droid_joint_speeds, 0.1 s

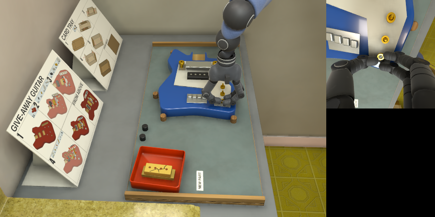R joints 123 38 -123 120 -68 16 -35, 664 -205 61, -1 0 -100, -92 -38 1, 5, tips 0 -17 159, 15 15 161, -15 7 158. Torso joints 550. Base. Camera 490 762 911, 29 -68 -67, -93 -35 -5

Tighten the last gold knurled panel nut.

[-0.09, 0.05, 0.11, -0.03, -0.07, -0.03, 1.77, 1.00, 0.000, 0.000, 0.000, 0.000, 0.000, 0.000, 0.000, 0.000, 0.000, 0.006, 0.000, 0.000, 0.00]
